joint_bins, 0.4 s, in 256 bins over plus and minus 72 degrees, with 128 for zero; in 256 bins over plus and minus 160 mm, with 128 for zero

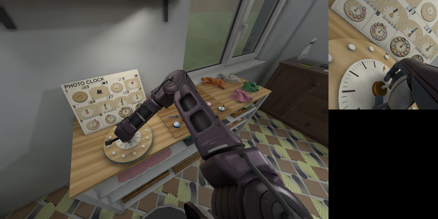R joints 100 18 -131 106 45 -64 119, 522 -44 33, 3 -1 -100, 98 -17 4, 19, tips 14 18 91, 14 62 92, 6 36 62, -8 34 56, -18 33 50. Torso joints 608. Base. Camera 124 -42 555, 64 -37 -67, -50 -87 0

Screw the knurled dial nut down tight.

127 127 129 127 130 125 130 35 129 132 128 129 123 128 128 128 128 128 128 128 128 128 128 128 128 128 128
